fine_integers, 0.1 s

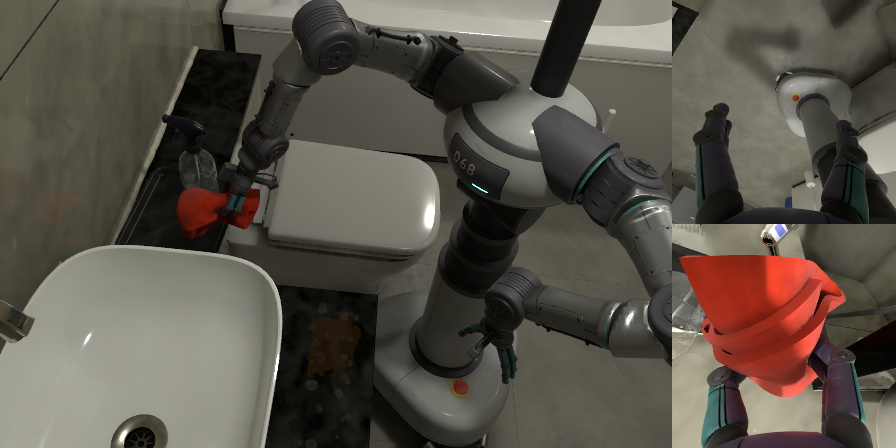R 384 -328 755, 45 -21 -87, 41 91 -1, 17, tips 0 -16 94, 8 13 95, -8 12 97. L 221 180 740, 0 0 -100, 0 -100 0, 83, tips 0 50 96, 8 -49 97, -8 -49 97. Camera 723 357 1609, -43 -47 -77, -77 64 4
38376,-32775,75513,5463,25718,-1595,1711,0,-1588,9406,760,1268,9532,-760,1238,9698,22082,17952,74028,-31415,-4,4,8320,0,5003,9599,760,-4933,9671,-760,-4933,9671

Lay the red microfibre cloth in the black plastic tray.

40921,-36785,73279,7373,25311,-2103,236,0,1130,7819,760,-758,8466,-760,-1498,8116,22085,17964,74016,-31415,-5,4,8320,0,5004,9598,760,-4933,9671,-760,-4933,9671
